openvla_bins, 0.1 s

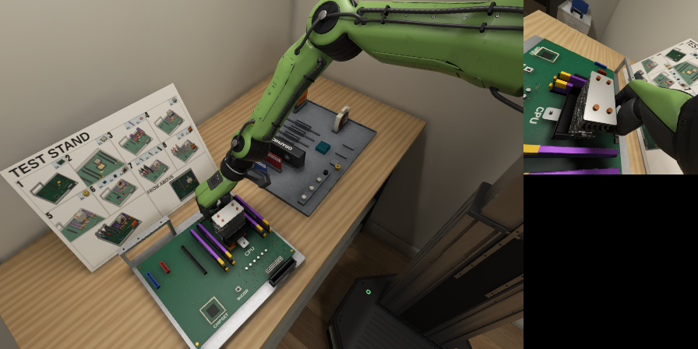R -116 104 780, -1 64 77, -91 31 -27, 1, tips 7 34 125, 23 57 126, 7 45 70, -10 42 62. Base. Camera 730, 0 -63 -78

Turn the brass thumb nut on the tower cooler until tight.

128 128 128 128 128 128 0 129 128 127 127 128 128 128 128 128 128 128 128 128 128 128
